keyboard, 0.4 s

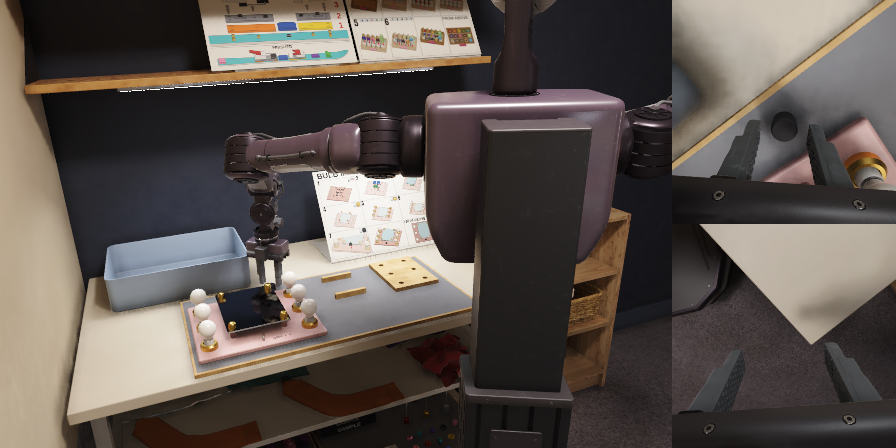R 566 537 1265, 0 100 0, 28 0 96, 69. L -211 639 1331, 0 100 0, 93 0 -37, 40. Base. Camera 1459, -1 34 94, 100 4 0

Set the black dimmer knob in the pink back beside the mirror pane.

L> f12 x40
